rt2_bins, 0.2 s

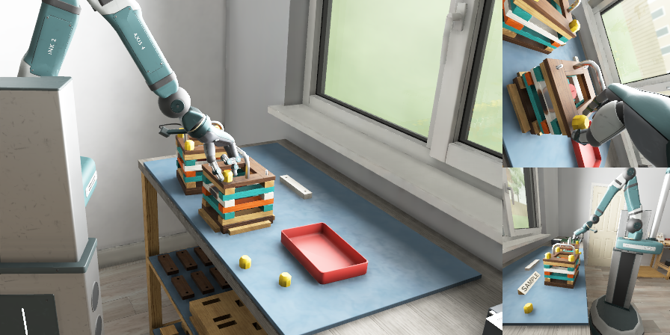R 174 -426 177, -28 -27 -92, 68 -73 0, 20, tips 15 22 125, 15 70 126, 7 44 74. Base. Camera -1079 -396 714, 92 -7 -38, -6 -100 3

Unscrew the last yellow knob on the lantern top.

0 127 128 129 155 99 76 204 128 128 128 128 128 128 128 128 128 128 128 128
